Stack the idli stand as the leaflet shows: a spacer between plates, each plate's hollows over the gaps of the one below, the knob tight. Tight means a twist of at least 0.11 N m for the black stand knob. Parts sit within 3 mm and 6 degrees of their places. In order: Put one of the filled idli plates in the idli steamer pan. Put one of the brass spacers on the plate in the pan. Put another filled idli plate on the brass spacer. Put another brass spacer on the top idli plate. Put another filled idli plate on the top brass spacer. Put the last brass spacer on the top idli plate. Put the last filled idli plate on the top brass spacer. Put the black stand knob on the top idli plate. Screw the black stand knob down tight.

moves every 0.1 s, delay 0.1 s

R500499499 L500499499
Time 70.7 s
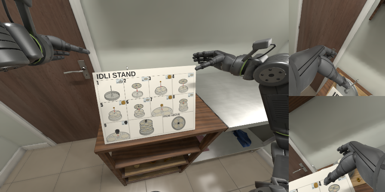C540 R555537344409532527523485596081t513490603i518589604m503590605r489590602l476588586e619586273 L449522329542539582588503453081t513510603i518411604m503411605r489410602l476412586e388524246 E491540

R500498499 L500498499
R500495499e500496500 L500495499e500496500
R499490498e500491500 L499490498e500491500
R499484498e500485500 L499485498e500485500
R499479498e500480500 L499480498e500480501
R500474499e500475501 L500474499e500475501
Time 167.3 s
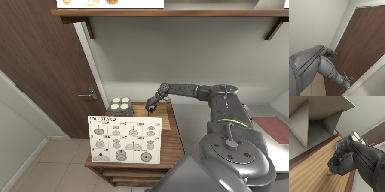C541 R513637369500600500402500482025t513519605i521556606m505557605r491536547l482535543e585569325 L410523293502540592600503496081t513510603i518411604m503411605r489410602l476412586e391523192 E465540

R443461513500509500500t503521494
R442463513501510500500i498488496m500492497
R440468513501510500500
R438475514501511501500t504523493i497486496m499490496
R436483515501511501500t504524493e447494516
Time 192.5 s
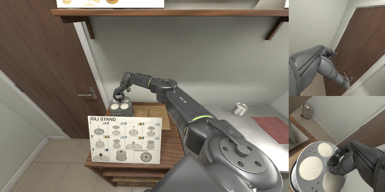C541 R455626383501600500401501489030t513518604i520560605m505560605r492533556l482532550e527569335 L410522293502540592600503496081t513510603i518411604m503411605r489410602l476412586e392523191 E465540

Rt500502500i499499500m500499500
Rt501511498i499495499m500497499r500500498l500501499
Rt501516496i499492498m500494497l500500498
Rm500493497r500500497
R501499498501502500500t501513496l501500498
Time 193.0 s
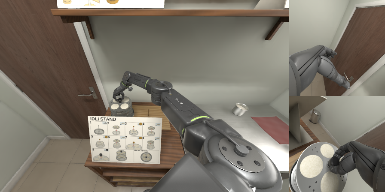C541 R455626383500600499402500479026t513520605i520558606m505558605r492533554l482533549e523570333 L410522293502540592600503496081t513510603i518411604m503411605r489410602l476412586e392523191 E465540

R501499499501516500500m500494498r500500498l501500498
R501499499501533500500r500500498l501500498
R502498498501547500500r500500498l500500498e544482511
R502499498500554501500t501516496i499493498m500494498r500500498l500500498
R501499497500557502500t501518496i499491498m500492498r500500498l500500498e516462505
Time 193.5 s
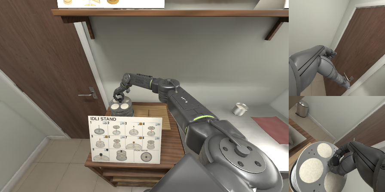C541 R455626383502600500400502500026t513520604i520558605m505558605r492533551l483533547e533568336 L410522293502539592600503496081t513510603i518411604m503411605r489410602l476412586e392523192 E465540

R501499497500558502500t501519495i499490498m499491497r500500498e503469503
R501499497500558502500l500501499
R501499498501560502500i499489497r499501499l500501499
R501499499502565501500m500490496
R501499499502570501500
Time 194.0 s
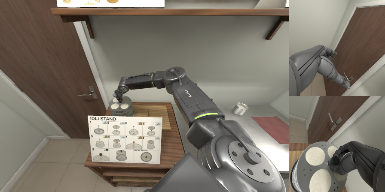C541 R455625382501600499437502578025t512521604i520558605m504559605r492533549l482533544e536556337 L410522293502540592600503496081t513510603i518411604m503411605r489410602l476412586e392523191 E465540

R501498499502573500500e444504487
R501498498501566500500t501511497i499494498m500494498
R501499498501548499500t500502500i500499500m500499500e451505485
R501499498501520499500t499500500i500501500m500501500
R502499498500484499500t500499500i500502500m500502500
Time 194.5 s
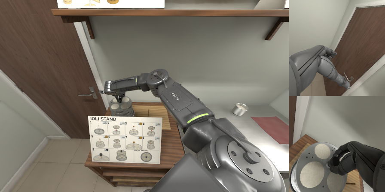C541 R455626383499600500522500597026t512520604i521558605m505558605r492534548l482534544e518557333 L410522293502540592600503496081t513510603i518411604m503411605r489410602l476412586e392523192 E465540

R502499498500454500500t501499500i500503500m500502500e535489511
R503499499499437500500t501498500i500503500m500502500
R503500498499431500500t500497500i500503500m500503500
R502500498500432500500t500497500i500503500m500502500r500500501l500500501e539501507
R501499499500435501500r500500503l500499503
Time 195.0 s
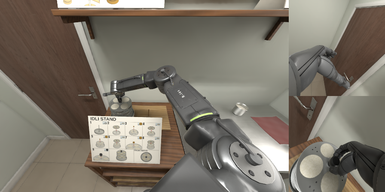C541 R455626382501600499470501595032t512517604i521562605m505562605r492534548l482534544e529554336 L410522293502539592600503496081t513510603i518411604m503411605r489410602l476412586e392523192 E465540

R500498500500438502500i499501500l500499502
R500497501500441502500i499500500r500500502
R501497501500442502500r500500502l500500501
R502497501500439502500
R501499500499440503500t501504500i500497500m500497500r500500504l501500504
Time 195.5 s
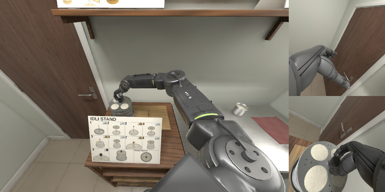C541 R455626383503600500408503538036t512515604i520564605m505563605r492534552l482533546e537561337 L410522293502540592600503496081t513510603i518411604m503411605r489410602l476412586e392523192 E465540

R500500498499453504500t501505500i500495500m500495500
R499501495499470503500t500505500i500495500
R500500495t500504500i499500500m500495500
R502499496500498500500t500499500i500501500m500495500
R502499498501518500500t500501500i500499500m501500500
